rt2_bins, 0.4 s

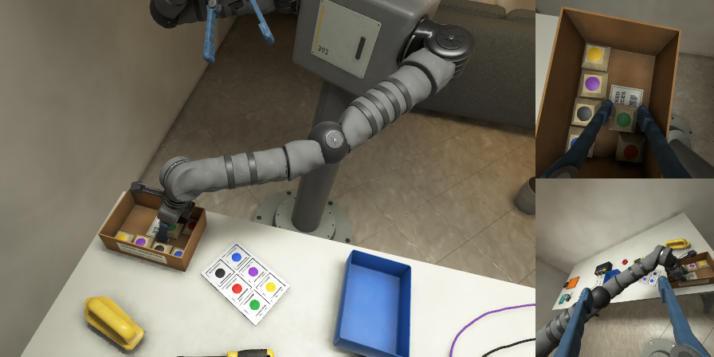R 422 -84 450, 52 69 -50, 56 -72 -41, 124. L 686 -98 22, 13 -28 -95, -91 -42 0, 49. Camera 915 378 853, -51 -36 -78, -64 76 7

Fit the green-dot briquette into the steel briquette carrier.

0 128 128 128 128 128 128 0 128 128 152 128 128 128 176
